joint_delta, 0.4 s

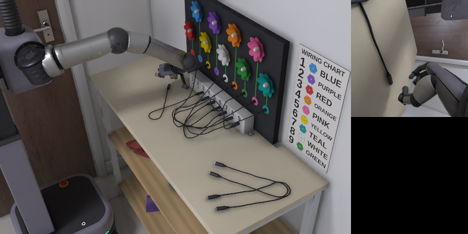R joints 106 15 3 52 -139 83 -1, 572 -128 53, 37 51 -78, -77 64 5, 13, tips 14 21 90, 14 57 91, 6 37 62, -8 34 55. Torso joints 724. Base. Camera -101 -1474 1013, 36 70 -62, 87 -50 -6

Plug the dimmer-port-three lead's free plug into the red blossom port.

R482499501491504492491500t500500500i500500500m500500499r500500500
